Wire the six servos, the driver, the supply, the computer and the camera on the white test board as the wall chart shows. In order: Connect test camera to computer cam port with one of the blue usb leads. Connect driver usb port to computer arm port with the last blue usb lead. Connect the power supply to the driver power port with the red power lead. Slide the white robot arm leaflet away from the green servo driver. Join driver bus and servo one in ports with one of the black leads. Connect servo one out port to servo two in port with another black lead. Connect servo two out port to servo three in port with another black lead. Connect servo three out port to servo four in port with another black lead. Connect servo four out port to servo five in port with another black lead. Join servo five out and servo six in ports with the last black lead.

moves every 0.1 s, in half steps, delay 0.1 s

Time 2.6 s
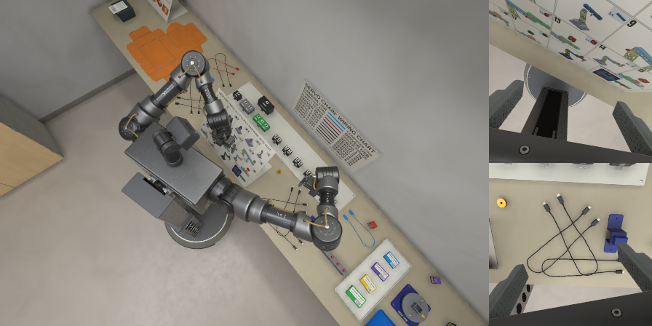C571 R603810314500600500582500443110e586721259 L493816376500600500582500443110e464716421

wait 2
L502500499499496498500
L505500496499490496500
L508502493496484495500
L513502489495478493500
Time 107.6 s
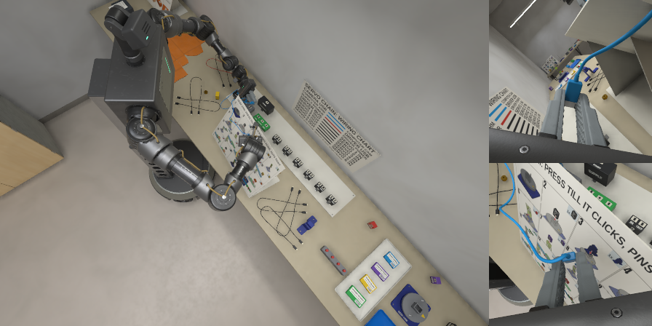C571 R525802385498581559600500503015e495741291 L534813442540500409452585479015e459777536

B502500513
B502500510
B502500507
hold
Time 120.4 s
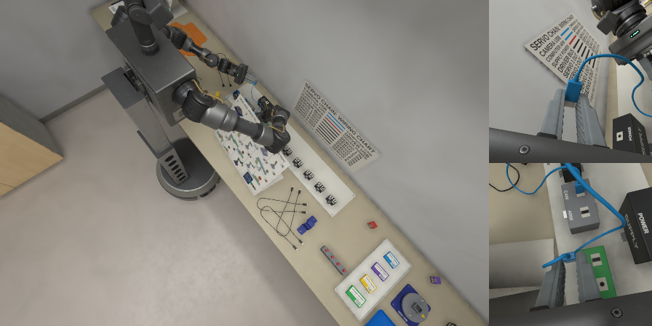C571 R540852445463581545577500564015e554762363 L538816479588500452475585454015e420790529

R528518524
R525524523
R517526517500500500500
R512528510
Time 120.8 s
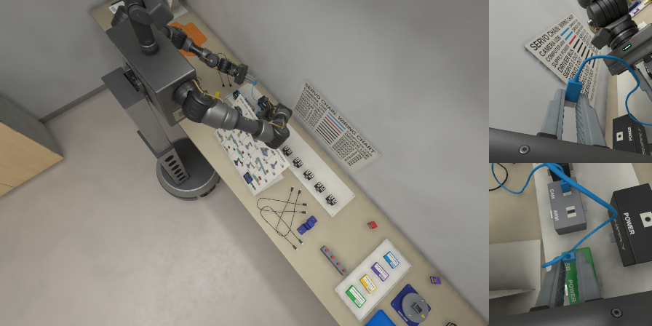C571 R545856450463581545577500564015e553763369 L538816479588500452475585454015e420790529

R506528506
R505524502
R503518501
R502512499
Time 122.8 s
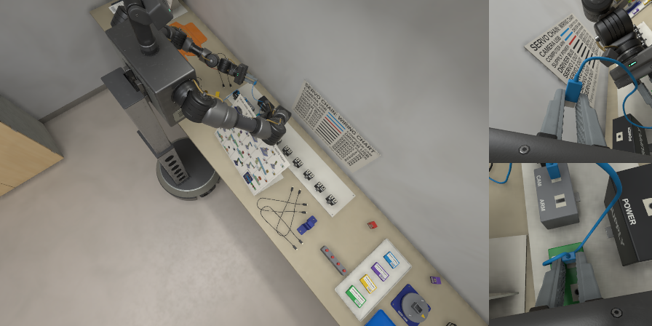C571 R547865451462580546577500564015e551769376 L538815479588500452475585454015e420790529

R498518501
R498514501498500501500
hold
hold
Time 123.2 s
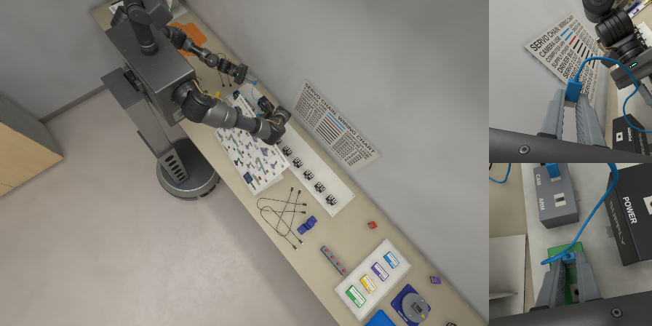C571 R547866451462580546577500564015e550769376 L538815479588500452475585454015e420790529

R498510501
R498506501500500500500
R500502500
R500498500
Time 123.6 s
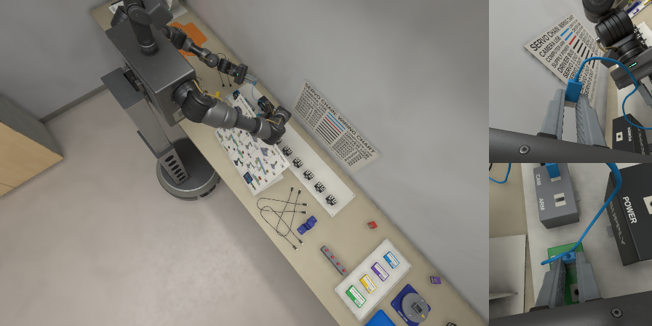C571 R547866451462580546577500564015e551769376 L538816479588500452475585454015e420790529

hold
hold
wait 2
R500500500
R500502500500500500515
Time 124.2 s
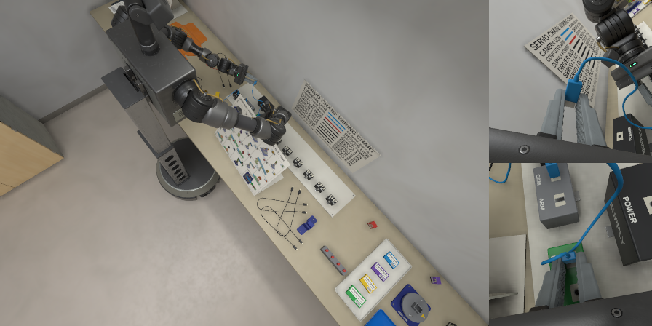C571 R547865451462580546577500564015e551769376 L538816479588500452475585454015e420790529

R500502500500500500511
hold
hold
R499496498
R504478492
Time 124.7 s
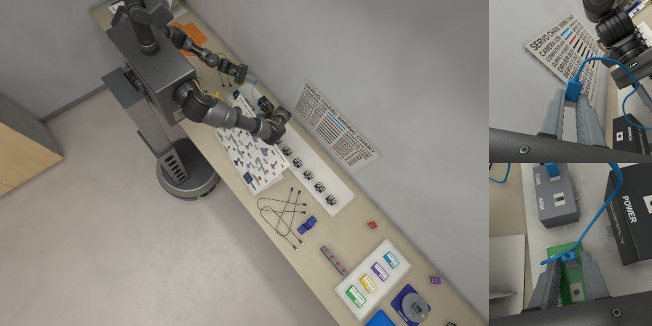C571 R547866451462580546577500564026e550769376 L538816479588500452475585454015e420790529

R512456485502500499500
R521432482505498496500
R521420486510494492500
R513432500517488488500
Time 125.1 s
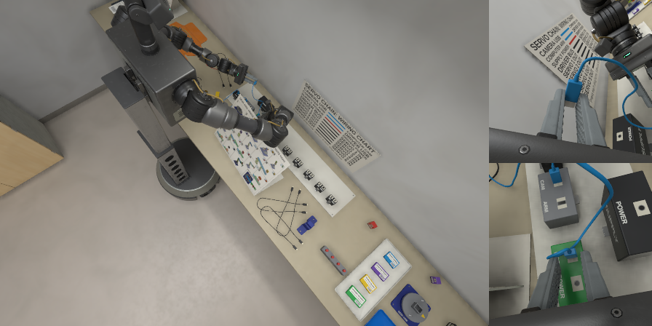C571 R549858449462580547577498564026e553765370 L538816479588500452475585454015e420790529

R504452516524484483500
R496464525527482480500e504484475
R492464526526484478500
R492460524526484478500
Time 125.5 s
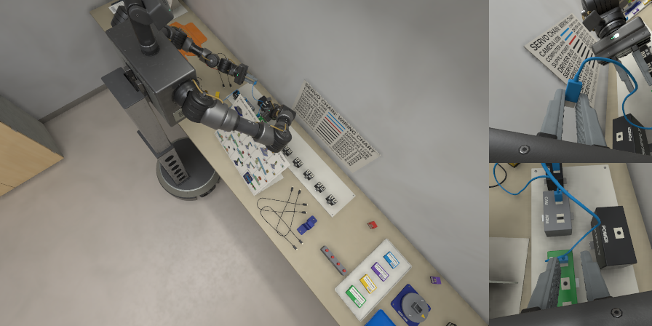C571 R551847450466576555569480570026e555759363 L538816479588500452475585454015e420790529

R490456525529486479505
R487452524529486479500
R485448523528488477500
R485444523530488476500
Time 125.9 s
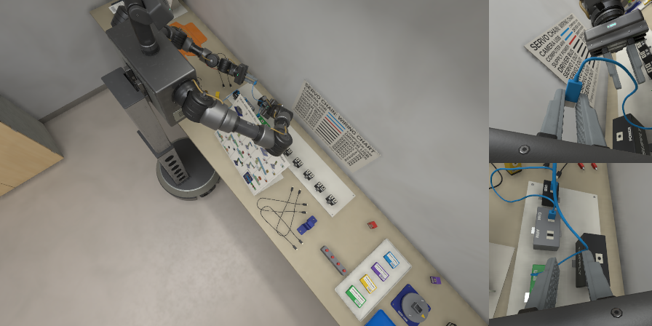C571 R549838455471570566557457570031e554757357 L538816479588500452475585454015e420790529

R482442521530488478500
R481438518529490479500
R478434516530492478500
R479428514530492478500
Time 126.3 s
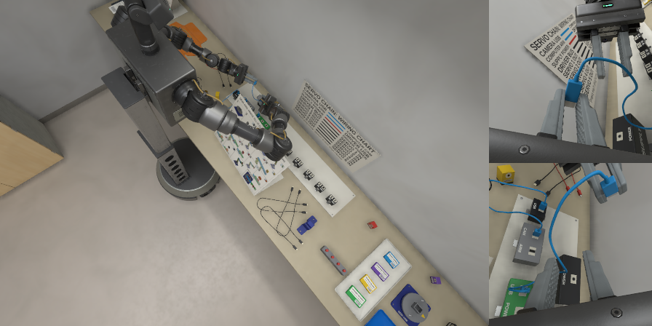C571 R545826460476560577543436564031e553756350 L538816479588500452475585454015e420790529

R478426515530494478500
R479436518527496482500
R479456525521498486500
R486480531512498491500
